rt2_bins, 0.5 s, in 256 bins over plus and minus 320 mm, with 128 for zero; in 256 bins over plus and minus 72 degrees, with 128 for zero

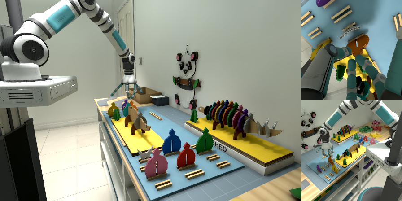R 426 443 147, -1 -1 -100, 38 -93 1, 14, tips 0 -15 146, 113 -37 129, 8 12 147, -9 13 147, -112 -37 129. Base. Camera 435 -670 371, 12 97 -22, 99 -13 -1

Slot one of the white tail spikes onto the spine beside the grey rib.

0 127 136 108 128 127 120 232 128 128 128 128 128 128 128 128 128 128 128 128 128 128 128 128 128 128
